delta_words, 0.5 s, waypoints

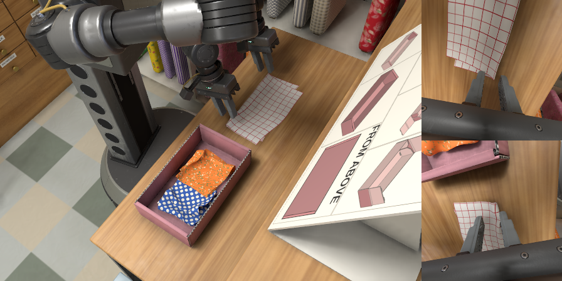R -19 839 659, 27 94 -19, -78 33 53, 27. L 95 842 820, 27 94 -19, -77 33 54, 24. Base. Camera 887, -6 83 56, 100 8 0

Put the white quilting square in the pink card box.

R up 15 away 3 tipaway 1 ccw 4 tipleft 5 open 3 L right 3 up 22 near 2 tipaway 3 tipleft 4 open 9 B500500500
